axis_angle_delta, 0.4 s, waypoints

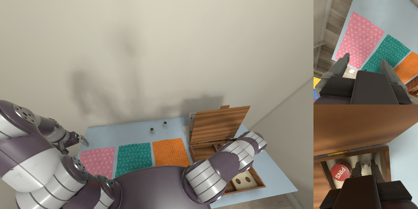R 282 -671 38, 19 1 -98, 1 -100 -1, 30. L 307 405 334, 1 0 -100, 34 -94 0, 94. Base. Camera 21 -12 931, 68 -9 -72, -14 -99 0

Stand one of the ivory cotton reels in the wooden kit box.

right position: -0.1 0.7 6.3; rotation: 0.01 0.99 -0.14 0.5
left position: 0.0 0.0 0.0
base: 0.0 0.0 0.0
